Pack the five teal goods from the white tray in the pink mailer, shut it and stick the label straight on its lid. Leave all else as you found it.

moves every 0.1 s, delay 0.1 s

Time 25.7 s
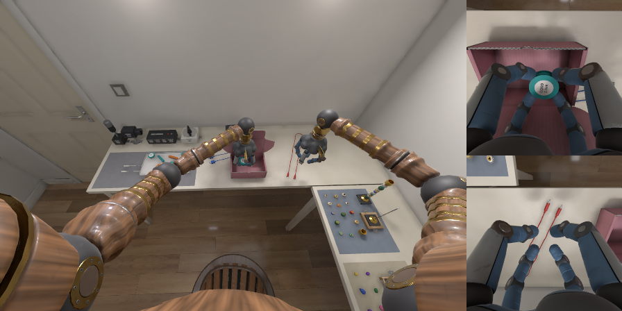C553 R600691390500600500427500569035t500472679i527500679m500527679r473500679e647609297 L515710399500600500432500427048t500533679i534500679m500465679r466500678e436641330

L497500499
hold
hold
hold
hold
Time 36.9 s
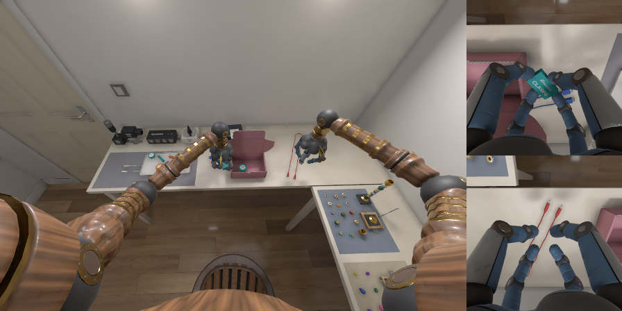C553 R600691390500600500427500569035t500472679i527500679m500527679r473500679e647609297 L487710392499600500431499428029t500522679i536499678m501473679r464499679e413651316

L553500507t500493497i488498496m500515493
L552498509
L552499508
L550499508
L546499508
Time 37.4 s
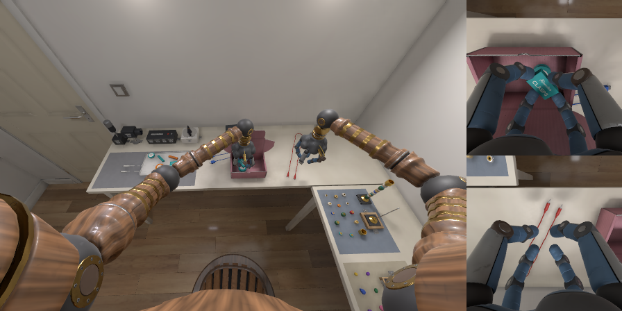C553 R600691390500600500427500569035t500472679i527500679m500527679r473500679e647608297 L517710396499600499432499427029t500522679i536499679m501473679r464499679e434643328

L536498506e533482514
L524498504
L510498502
L501499500
hold
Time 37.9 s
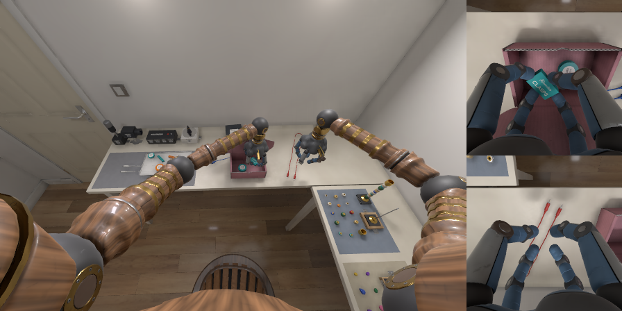C553 R599691390500600500427500569035t500472679i527500679m500527679r473500679e646609297 L531710399500600499432499427029t500522679i536499679m501473679r464499679e449636334

hold
Lt500494497i488498495m500516492
hold
hold
L498499499
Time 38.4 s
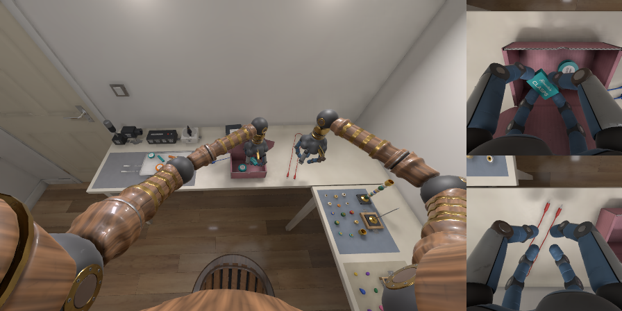C553 R600691390500600500427500569035t500472679i527500679m500527679r473500679e646609297 L531710399500600500432500427029t500522679i535499679m500473679r464499679e449637334

hold
L498499498
hold
hold
L498510501
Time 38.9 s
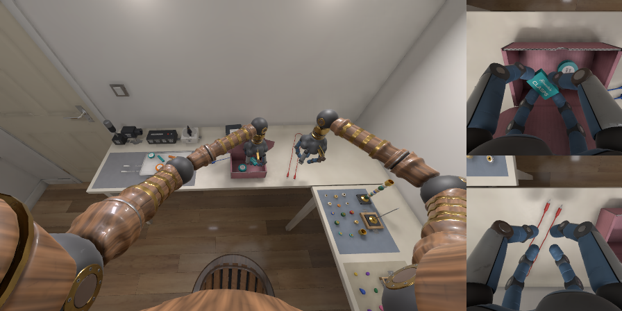C553 R600691390500600500427500569035t500472679i527500679m500527679r473500679e647609297 L531710399500600500432500427029t500522679i535499679m500473679r464499679e448637334

L498521504
L498528505
L498531504t500495497
L498531501
L498526500
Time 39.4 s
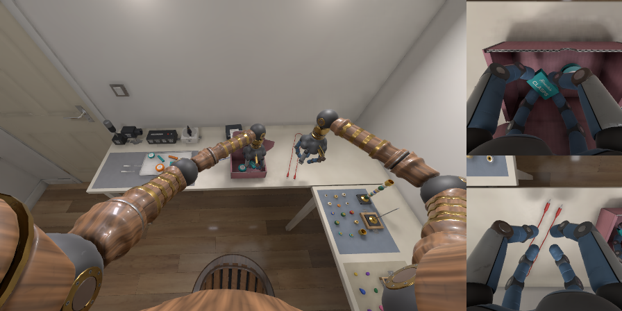C553 R600691390500600500427500569035t500472679i527500679m500527679r473500679e646609296 L530724401500600499432499427029t500522679i535499679m500473679r464499679e452638333

L499519499
L499513498t500496499i491498497m500512495r508498497
L499506498t500499499i497499499m500504498r503499499
Lt500501500i501500500m500499500r499500500
Li501500500m500499500r499500500
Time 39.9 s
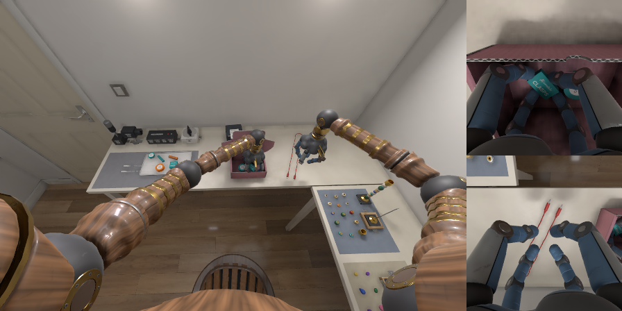C553 R600691390500600500427500569035t500472679i527500679m500527679r473500679e646609297 L531732401500600500432500427030t500523679i536499679m500473679r464500679e456639331

Lt500502500i502500500m500498500r498500500
Lt500502500i502500500m500497500r498500500
Lt500508500i506500500m500492500r494500500
Lt500518500i511500500m500485500r487500500
Lt500521499i511501500m500483500r484500500
Lt500518499m500485500r486500500
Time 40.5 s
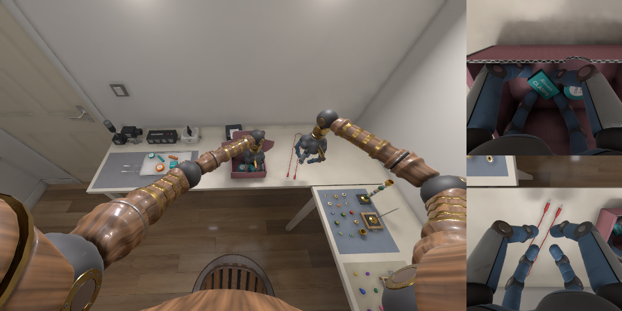C553 R600691390500600500427500569035t500472679i527500679m500527679r473500679e646609297 L531732401500600500432500427047t500532679i542499679m500466679r457500679e456639331

Lt500506500m500496500r490500500
Lt500500501i498500500m500502500r498500500
Li495500500r509500500
Lt500496500m500503500r511500500
Lt500496500i495500500r511500500
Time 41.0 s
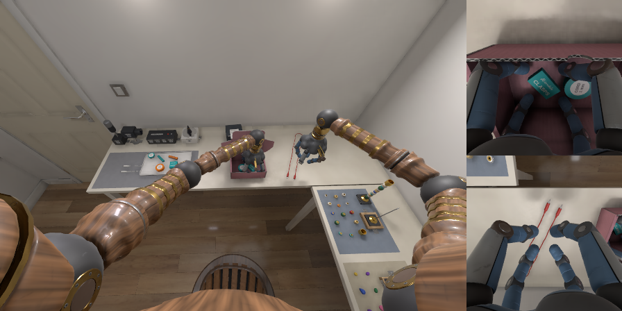C553 R600691390500600500427500569035t500472679i527500679m500527679r473500679e646609297 L530732401500600500432500427070t500546679i547500679m500456679r447500678e456639331

L499497499t500497499i497500499m500504499r500500499
L499487498t500494498i492500497m500509497r503500498
L498475496t500491497i488500496m500513496r508500497e493494506
L497463495m500510497e488493508
L492456494t500504502i505500503m500493503r499500502
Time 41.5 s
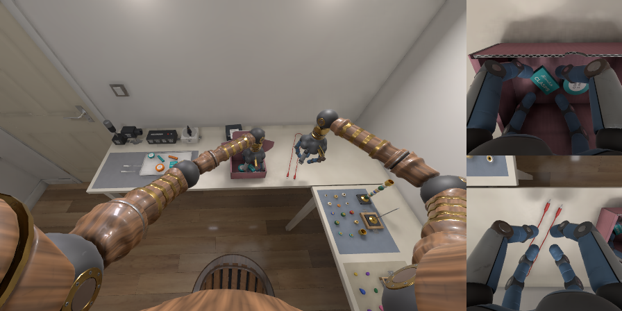C553 R600692390500600500427500569035t500472679i527500679m500527679r473500679e646609296 L530725400500600500432500427049t500536676i535500676m500467676r459500676e451639332

L478460492500502500500r497500503
L463470490499503500500t500504502i506500503m500492503
L452485489499504500500i499500500m500501500r500500501
L447496489499504501500t500495499i492500498m500507498r505500498e461511487
L445502489499504501500t500500501i500500501m500499500r502500500e462511485
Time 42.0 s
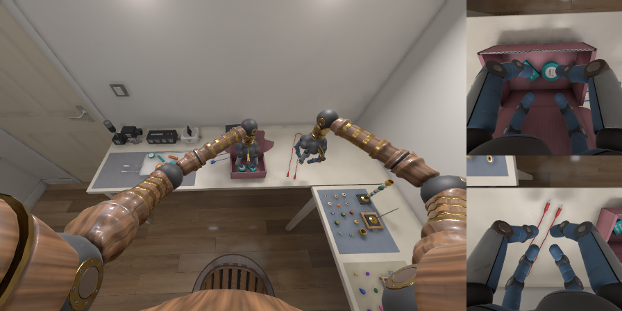C553 R600691390500600500427500569035t500472679i527500679m500527679r473500679e646609297 L514710396501600501428501431059t500540678i539500679m500461679r458500679e430644327

L445502490499504501500t500501501i502500501m500497501e463511482
L446503490499505500500i504500501m500496501e465510480
L445502491499505500500t500501500e467508480
L445502496499504501500e469504483
L445502502499504501500e472500488
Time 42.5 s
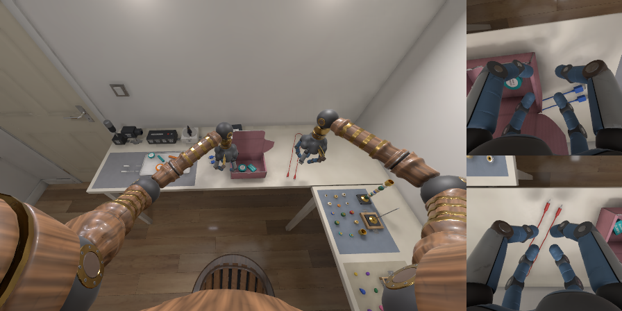C553 R600691390500600500427500569035t500472679i527500679m500527679r473500679e647609297 L485711391501600500422501437060t500540679i540500679m500460679r460500679e410651315

L445502506499504501500e474497491
L446502509500504501500e475495493
L446502510500504501500
L446502510500504500500
L447501510500504500500
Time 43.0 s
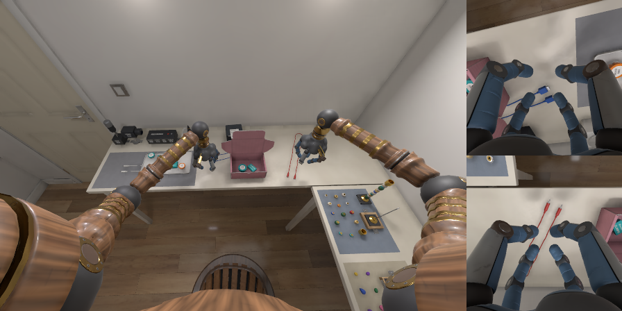C553 R600691390500600500427500569035t500472679i527500679m500527679r473500679e647609297 L459712395500600500418500443060t500540679i540500679m500460679r460500679e399649309

L447501510500504501500
L447502510500504501500e480487499
L448502510500504500500e480486500
L447501510500504500500e482487500
L448501510500504500500e484488501
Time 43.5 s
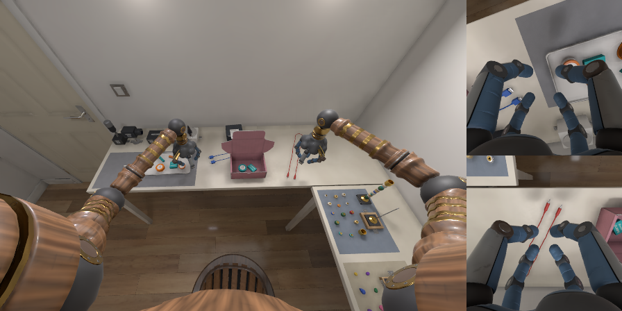C553 R600692390500600500427500569035t500472679i527500679m500527679r473500679e647609297 L430714401500600500414500450060t500540679i540500679m500460679r460500679e387645306

L449501509500504500500e485488502
L453501508501504500500e488489504
L464500507501503501500e491490504
L476499504
L488499501
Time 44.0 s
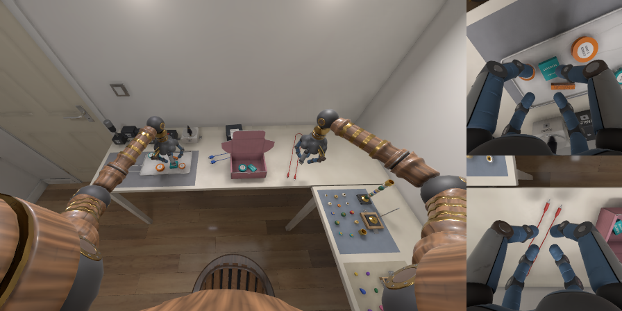C553 R600691390500600500427500569035t500472679i527500679m500527679r473500679e648609297 L404715407500600499410500456060t500540679i540500679m500460679r460500679e379639305

L497499499500500500500
hold
L501499499
hold
hold
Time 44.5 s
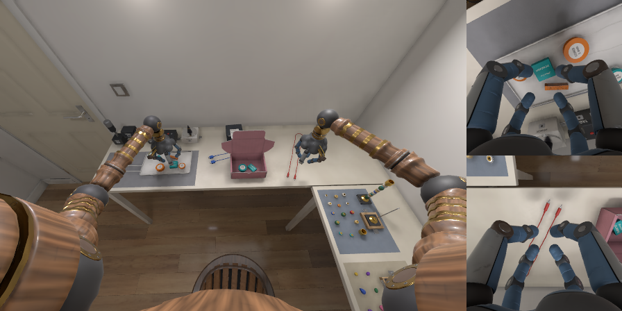C553 R600691390500600500427500569035t500472679i527500679m500527679r473500679e647609297 L401715407500600499410500457060t500540679i540500679m500460679r460500679e378638305

hold
L501499499
hold
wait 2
L500508498t500502500i502500500m500498500r498500500
L500517498
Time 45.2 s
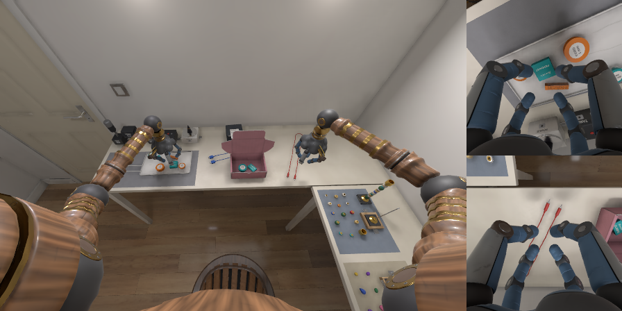C553 R600691390500600500427500569035t500472679i527500679m500527679r473500679e647609297 L401716407500600499410500457061t500541679i540500679m500460679r460500679e378639305

L501523498t500501500
L500524498
L500522498
L500518498
L500515499
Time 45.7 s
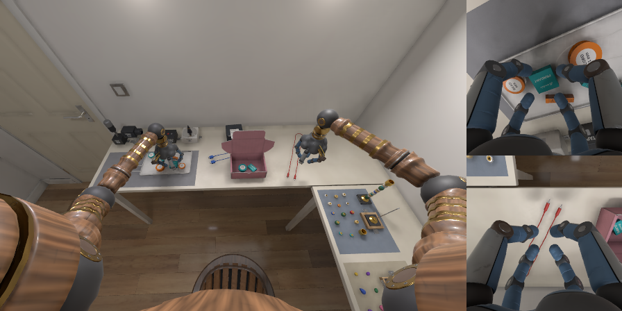C553 R600691390500600500427500569035t500472679i527500679m500527679r473500679e647609297 L402728407500600499410500457064t500542679i542500679m500458679r458500679e382642305

L500512499501501500500
L500506499
L500501499
hold
Lt500497500i497500500m500503500r502500500
Lt500495500i495500500m500505500r505500500
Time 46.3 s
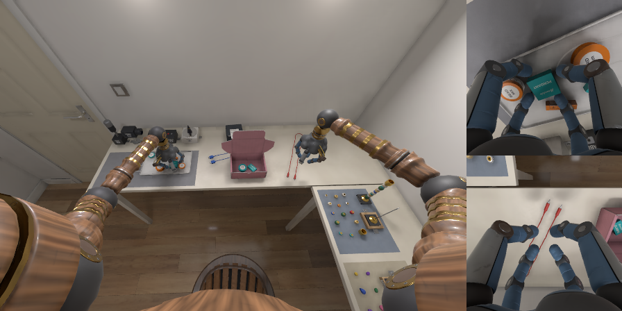C553 R600691390500600500427500569035t500472679i527500679m500527679r473500679e647609297 L401732407500600500410500457063t500541679i542500679m500458679r458500679e383643305

Lt500494500
L500500499500500500500t500494500i494500500m500505500r505500500
L501500499t500494499i495500500m500505500r505500500
Lt500493499i494500500m500505500r505500500
Lt500494500i494500500m500505500r505500500
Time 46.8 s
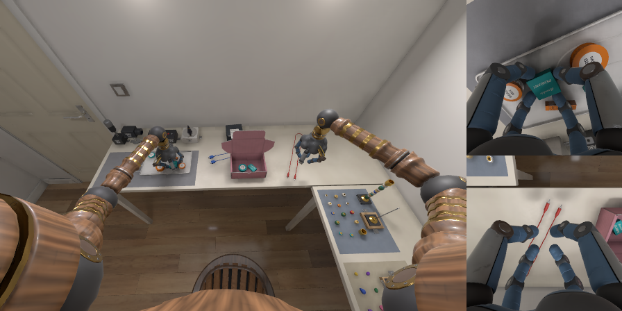C553 R600691390500600500427500569035t500472679i527500679m500527679r473500679e647609297 L401732407500600499410500457049t500534679i534500679m500465679r465500679e383643306

Lt500500499i494500500m501500500r501500500
Lt500498499i497500499m501503499r503500499
Lt500495498i493500497m500508497r507500497
Lt500491497i489500495m500512495r512500495
Lt500491496i487500494m499513494r513500494
hold
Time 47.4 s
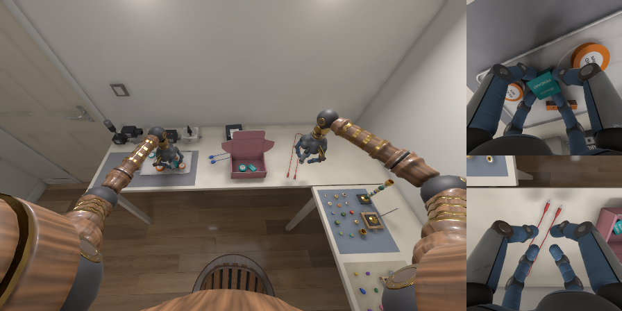C553 R600691390500600500427500569035t500472679i527500679m500527679r473500679e647609297 L401732407500600499410500457046t500532679i532500679m500467679r466500679e383643306

hold
Lm500512495r512499495
hold
hold
L500488499
L500475499e493491503
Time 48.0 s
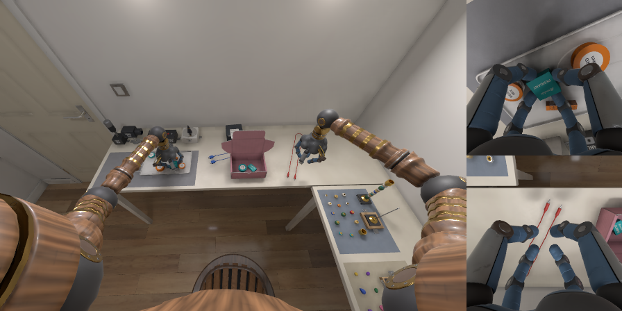C553 R600691390500600500427500569035t500472679i527500679m500527679r473500679e647608297 L402732407500600499410500457045t500532679i532500679m500467678r467500678e383643305

L502463498e490489503
L508457497500499500500e492490503
L522461494500498500500e498495505
L535469492499497500500e505499507
L545483490499496500500e512504508
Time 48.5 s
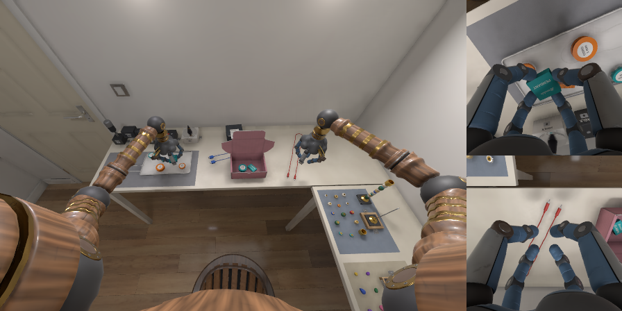C553 R600691390500600500427500569035t500472679i527500679m500527679r473500679e648609297 L408712406500600501411500455045t500532679i532500679m500467678r467500678e379640304

L550494490499495500500
L552499489499495499500
L551500488500496499500i489501495
L550500488500496500500
L551500488500495500500e522506510
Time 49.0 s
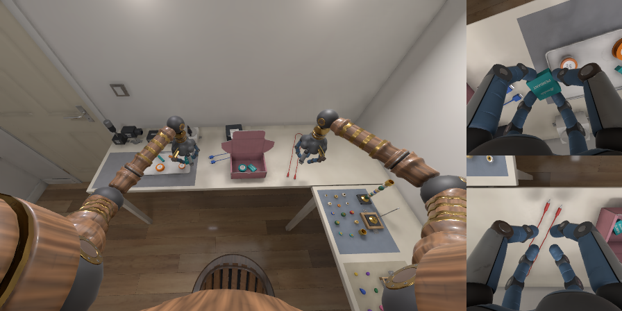C553 R600691390500600500427500569035t500472679i527500679m500527679r473500679e647609297 L438709399500600500415500447045t500532679i532500679m500467678r467500678e390646307

L551500488500495500500e522505511
L550500489500496499500e524505511
L550500489500496499500e526505511
L550500489500495500500e527504512
L550500488500495500500e527504512
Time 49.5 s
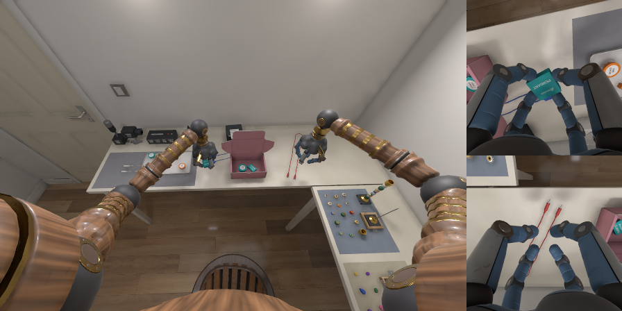C553 R600691390500600500427500569035t500472679i527500679m500527679r473500679e647609297 L463710394500600500420499440045t500532679i532500679m500467678r467500678e399649311

L550500489500495499500e528502513
L550500495500496499500e530498516
L550500501500496499500e533494521
L550500506501495500500i489502495m499512495r512498495e535490524
L549500510501495500500
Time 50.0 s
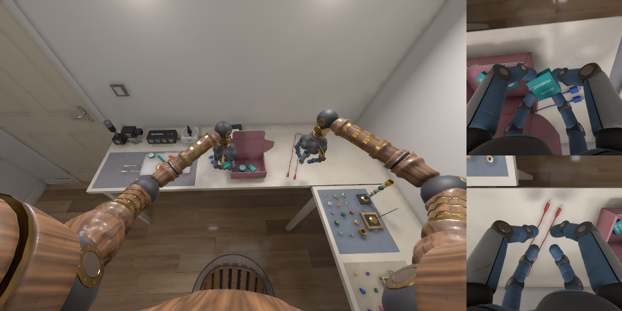C553 R600691390500600500427500569035t500472679i527500679m500527679r473500679e647609297 L494710393499600499427499432045t500532679i532500679m499467678r467500678e419648321

L546499511500496499500
L542499511501496499500
L533499508501497499500
L522498505501498499500
L509498502
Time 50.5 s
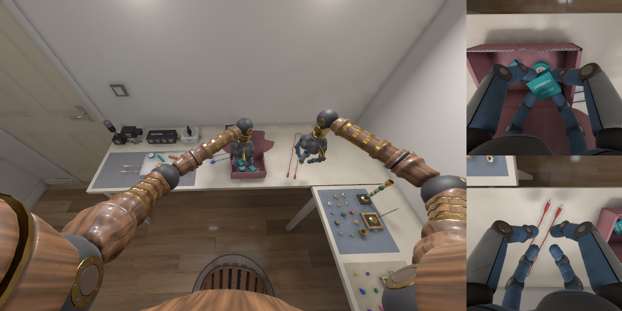C553 R600691390500600500427500569035t500472679i527500679m500527679r473500679e646608296 L515710398499600499431499427045t500532679i532500679m499467678r467500678e436642330

hold
hold
hold
hold
hold
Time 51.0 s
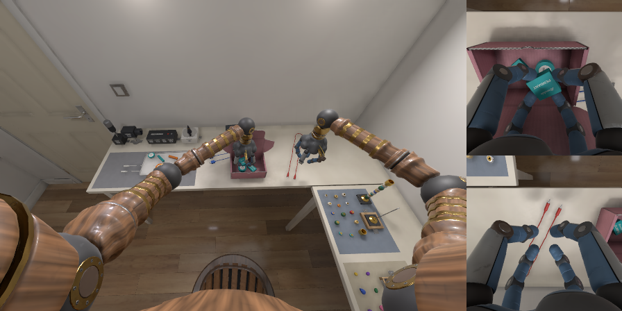C553 R600691390500600500427500569035t500472679i527500679m500527679r473500679e647608297 L516710398500600500431500427045t500532679i532500679m499467678r467500678e436642330

hold
L497499499
hold
hold
hold
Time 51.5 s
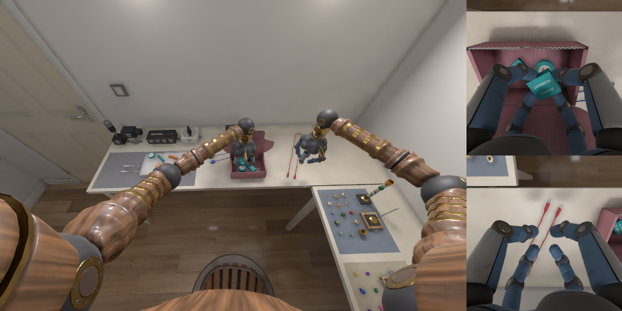C553 R600691390500600500427500569035t500472679i527500679m500527679r473500679e647609297 L515710398500600500431500427045t500532679i532500679m499467678r467500678e436642330

hold
L499508501
L498516504
L498522504e507498502
L498525503e508499501
L499524500e508501499
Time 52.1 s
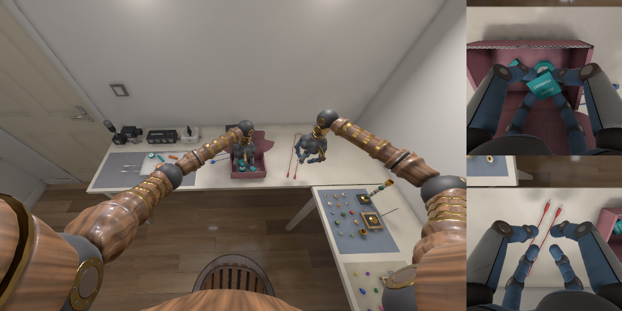C553 R600691390500600500427500569035t500472679i527500679m500527679r473500679e647609297 L515717400500600499431499427045t500532679i532500679m499467678r467500678e437642330

L499521498501499499500
L499515499
L498510499500500500500t500494498i492502497m499509497r510499497
L499504499t500498499i497501499m500503499r503500499
Lt500501500i501500500m500499500r499500500
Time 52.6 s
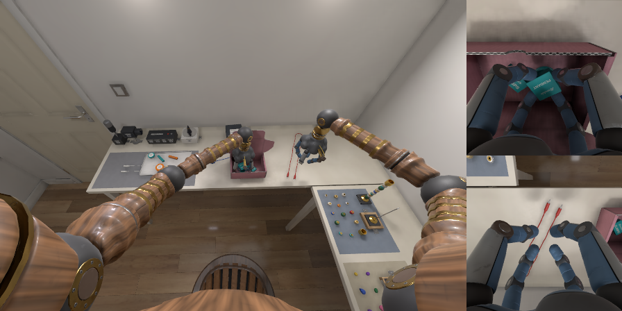C553 R600691390500600500427500569035t500472679i527500679m500527679r473500679e647609297 L515728400500600499432499427045t500532679i532500679m499467679r467500679e440644329

Lt500501500i501500500m500499500
Lt500502500i502500500m500498500r498500500
Lt500502500i502500500m500498500r498500500
Lt500505500i505500500m500495500r495500500
Li505500500m500496500r496500500
Lr498499500
hold
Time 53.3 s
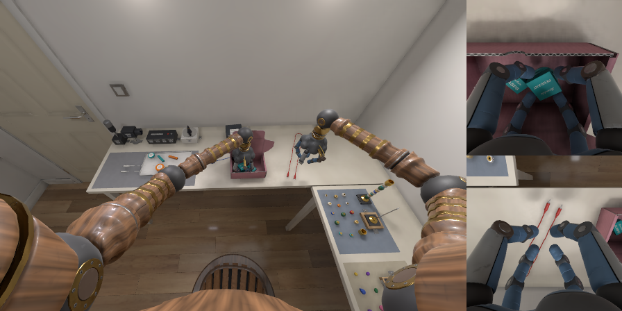C553 R600691390500600500427500569035t500472679i527500679m500527679r473500679e647609297 L515728400500600499432499427056t500538679i537500679m499462679r461501679e440644328

hold
hold
L499487498m501500500
L498474496
L491463492
L481460489t500497500i497500500m500503500r503500500e478499499
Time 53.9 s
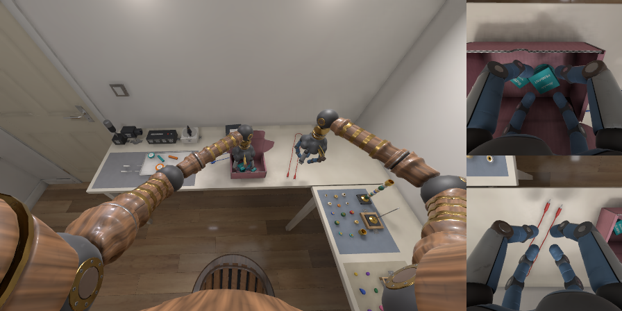C553 R600691390500600500427500569035t500472679i527500679m500527679r473500679e646609296 L514718399500600500432500427058t500539679i539500679m500461679r461500679e436644328

L467470486t500498499i497500499m500503499r503500499e470503493
L454485485t500495498i492500497m500508497r508500497e466510485
L448496484t500499500i499500500m500501500r501500500e465513479
L446501486t500497499i496500499m500504499r504500499
L446502491t500495499i494500498m500506498r506500498
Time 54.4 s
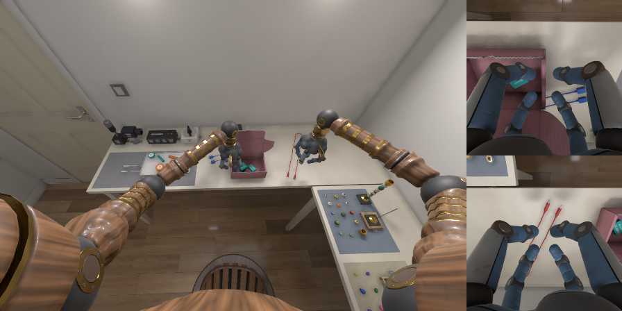C553 R600691390500600500427500569035t500472679i527500679m500527679r473500679e647609297 L491710392501600500432501427049t500535678i534500678m500466678r466500678e417650318

L446502496t500501500i500500501m500499500r499500500
L446503504t500499500i497500500m500502500r502500500e474500489
L446503511t500503501i504500502m500496502r496500502e475495494
L446501514t500501501e478493497
L447501514e480492498
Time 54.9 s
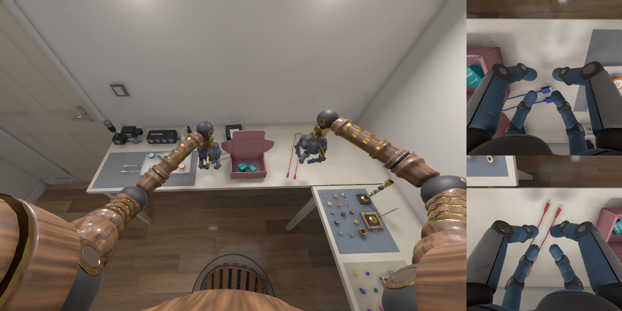C553 R600691390500600500427500569035t500472679i527500679m500527679r473500679e647609297 L462711395500600500432500427048t500534678i533500678m500466678r466500678e402651310

L447502514e481491498
L448501514e482491499
L448501514e482490501
L448501514e483489502
L448501514e485488503
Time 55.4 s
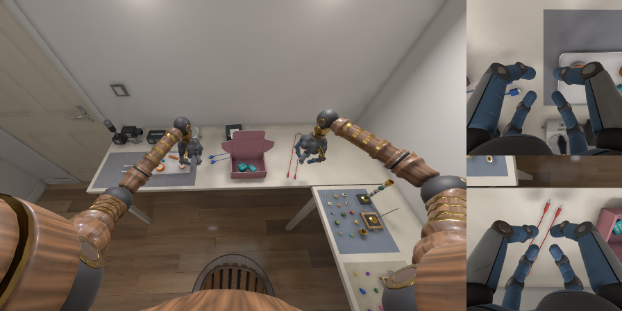C553 R600691390500600500427500569035t500472679i527500679m500527679r473500679e647609297 L436712403500600499432500427049t500535679i534500679m500466678r466500678e394648308

L448501514e486487504
L449501514e486486506
L448501514e487485507
L448500514e489484509
L449500514e491483510
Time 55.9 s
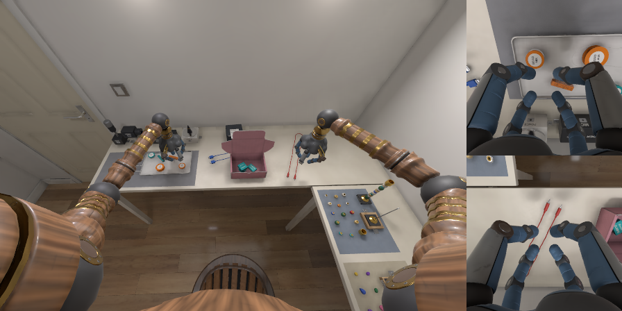C553 R600691390500600500427500569035t500472679i527500679m500527679r473500679e647609297 L408713411500600499432499427049t500535679i534500679m500466678r465500678e385641309

L449501514e492482512
L449500514e494481515
L449500514e496479517
L450501514e499477520
L451500514e504475523
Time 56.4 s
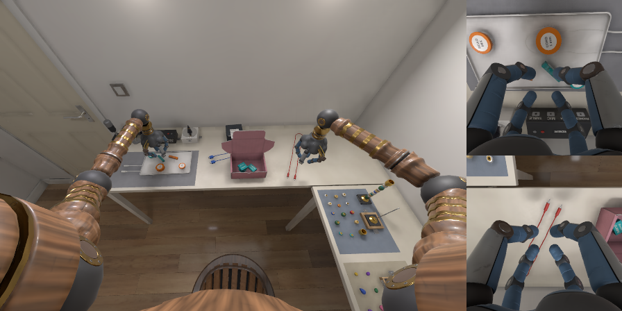C553 R600691390500600500427500569035t500472679i527500679m500527679r473500679e648609297 L377714420501600499432500427049t500535679i534500679m500466678r465500678e380629317

L455500512e507475525
L466499509e509478523
L477499505e509483519
L489499502e509489512
hold
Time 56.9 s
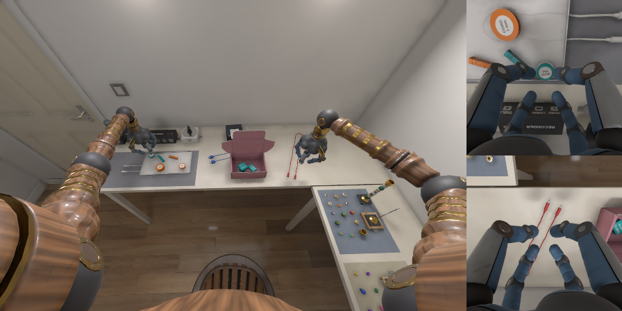C553 R600691390500600500427500569035t500472679i527500679m500527679r473500679e648608296 L360715425501600499432500427049t500535679i534500679m500466678r465500678e382620325

hold
hold
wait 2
L501498498
L502498498
hold
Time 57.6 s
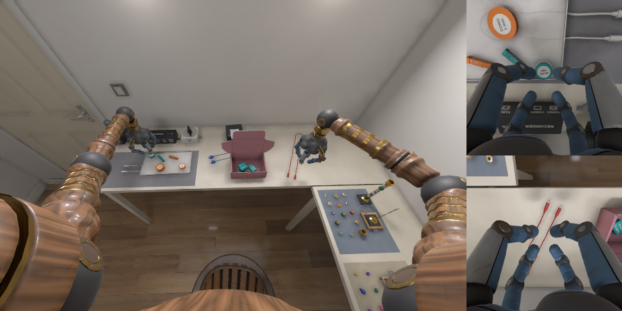C553 R600691390500600500427500569035t500472679i527500679m500527679r473500679e648609296 L360715425500600499432500427049t500535679i534500679m500466678r465500678e382620326

hold
hold
L501509498
L501520498
L501525498
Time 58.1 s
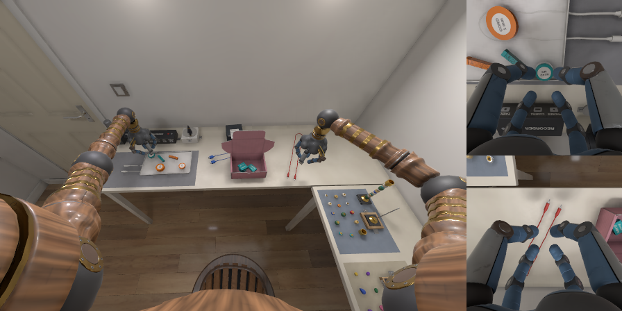C553 R600691390500600500427500569035t500472679i527500679m500527679r473500679e648609297 L360718425500600499432500427049t500535679i534500679m500466678r465500678e383620327

L501523498
L501519496
L501513494
L500507491
L500502489
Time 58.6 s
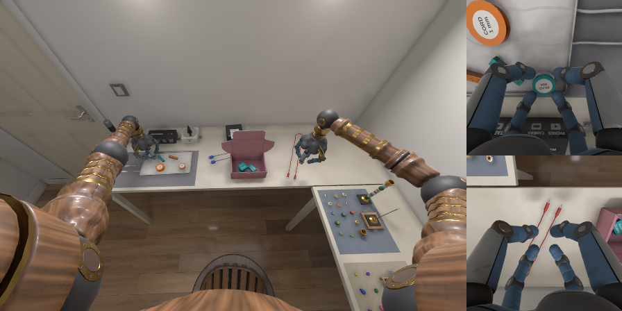C553 R600691389500600500427500569035t500472679i527500679m500527679r473500679e647609296 L360730425500600499432500427049t500535679i534500679m500465678r465500678e395617335

L499503490
L500505493
L502503497
hold
hold
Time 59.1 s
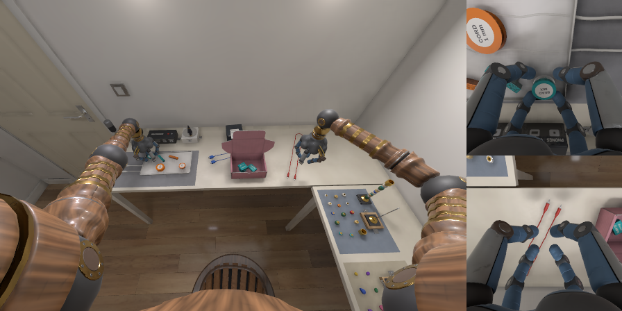C553 R600691390500600500427500569035t500472679i527500679m500527679r473500679e648609297 L359732423500600499432500427049t500535679i535501679m500465678r466500678e394619334

Li499499500
Lt500496500i495498500m500504500r504500500
hold
Lt500495500
Lt500496500i494499499m500504500r504500500
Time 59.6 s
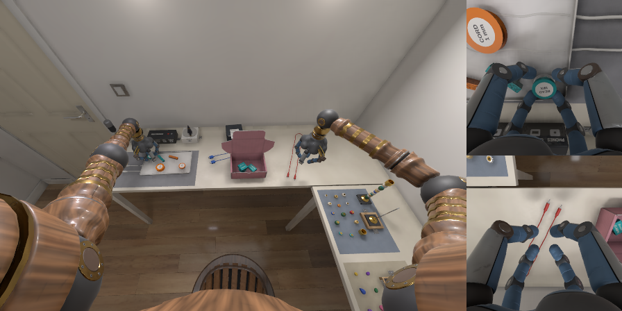C553 R600691390500600500427500569035t500472679i527500679m500527679r473500679e647609297 L359732423500600499432500427043t500531679i533501679m500468679r468500679e394619335

Lt500496500i494499500m500504500r499500500
Lt500501500m499499500
Lt500498499i498500499m499503499r503499499
Lt500494497i494499496m499507497r508500497
Lt500491496i490500495m500512495r513500495
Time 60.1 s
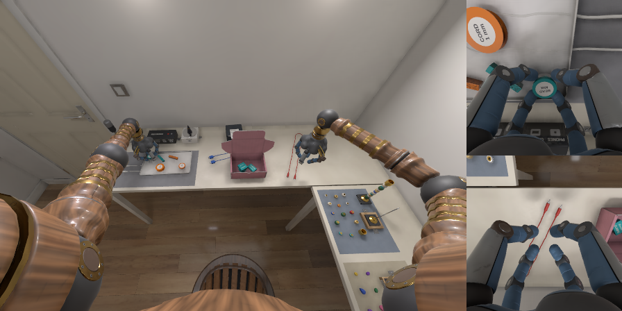C553 R600691390500600500427500569035t500472679i527500679m500527679r473500679e647609297 L359732423500600499432500427040t500529679i529500679m500470679r469500678e394619335

Li489500495m500512495
hold
Lr510500496
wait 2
L501488495
L502476495
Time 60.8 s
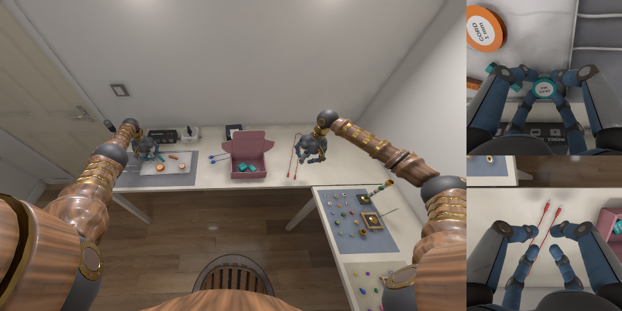C553 R600691390500600500427500569035t500472679i527500679m500527679r473500679e647609297 L359732423500600499432500427038t500528678i528500678m501470678r470500678e394619334

L503464494
L507457494e476501481
L518459493e482501483
L532467490e489507485
L543479488e498513486
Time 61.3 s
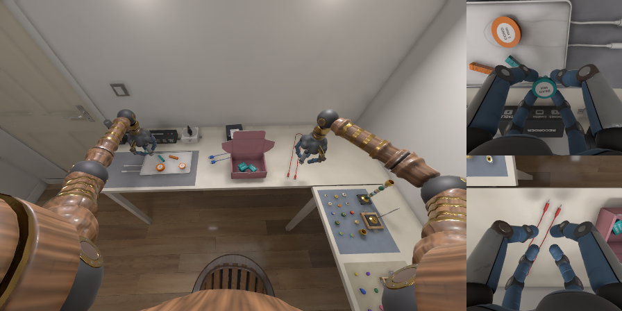C553 R601691390500600500427500569035t500472679i527500679m500527679r473500679e648609297 L364715422499600500432500427038t500528678i528500678m500470678r470500678e379625319

L549491486e504516489
L551497485e508516492
L552499485e511516494
L552500485e513515496
L552501485e514514497
